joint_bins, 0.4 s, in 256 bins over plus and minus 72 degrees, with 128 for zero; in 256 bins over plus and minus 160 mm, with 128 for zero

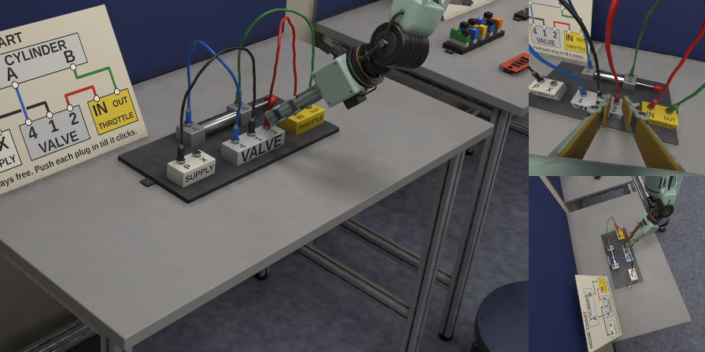R joints 25 45 117 -105 39 157, 679 -534 99, 11 -72 -69, -99 -13 -2, 28. Torso joints 155. Camera 1991 543 977, -65 -55 -52, -68 73 8

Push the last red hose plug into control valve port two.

120 117 136 142 129 121 70 128
